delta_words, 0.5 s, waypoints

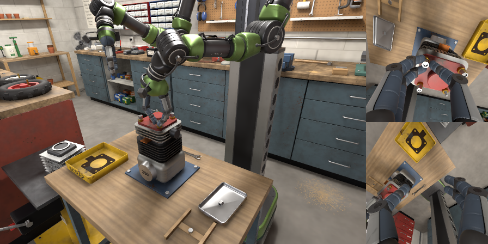R -282 164 834, 0 100 0, -28 0 96, 70, tips 0 -45 145, 12 43 147, -12 43 146. L -93 294 625, 1 100 -2, -90 2 43, 5, tips 0 12 146, 12 -12 147, -12 -7 147. Base. Camera 549, -2 44 90, 100 4 0

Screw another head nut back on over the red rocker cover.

R right 0 open 1t500500500i500500500m500500500 L right 2 up 1 away 1 cw 72 tipleft 2 close 5t500485493i500512495m500507496 B500500500
